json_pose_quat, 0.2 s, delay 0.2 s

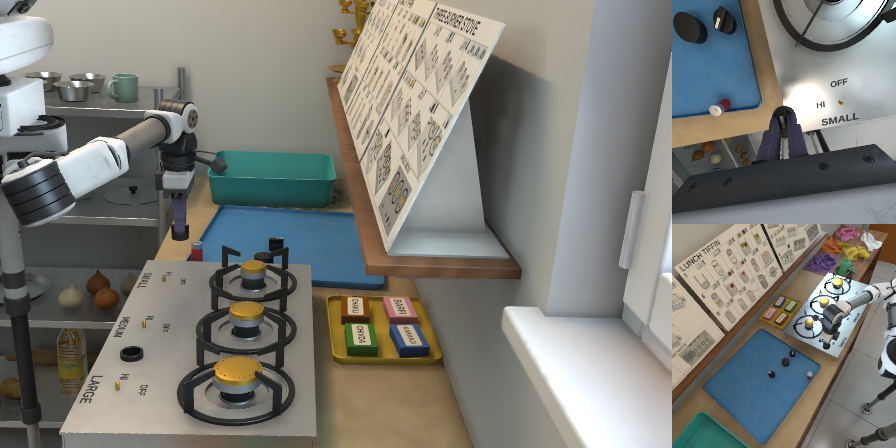R 531 -15 147, 1 1 -100, 1 -100 -1, 11. Base. Camera 767 -1458 667, 5 94 -33, 100 -4 5
{"arm": {"position": [0.531, -0.015, 0.147], "rotation": [0.004, -1.000, -0.005, -0.003], "gripper": 0.011}, "base": [0.000, 0.000, 0.000]}

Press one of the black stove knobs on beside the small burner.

{"arm": {"position": [0.517, -0.107, 0.136], "rotation": [0.002, -1.000, -0.005, -0.003], "gripper": 0.000}}
